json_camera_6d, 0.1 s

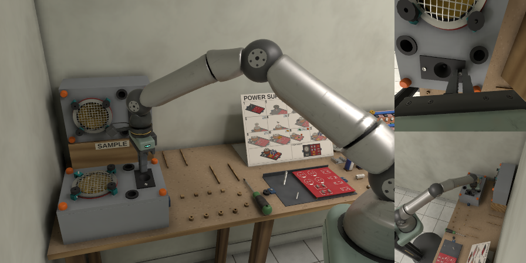R -175 114 943, -4 89 45, -47 -41 78, 8. Base. Camera 670, 4 -89 -45
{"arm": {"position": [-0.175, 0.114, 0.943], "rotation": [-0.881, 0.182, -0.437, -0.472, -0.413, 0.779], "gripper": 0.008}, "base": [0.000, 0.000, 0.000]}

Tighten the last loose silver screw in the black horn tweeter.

{"arm": {"position": [-0.175, 0.114, 0.943], "rotation": [-0.999, -0.025, -0.036, -0.021, -0.451, 0.892], "gripper": 0.000}, "base": [0.000, 0.000, 0.000]}
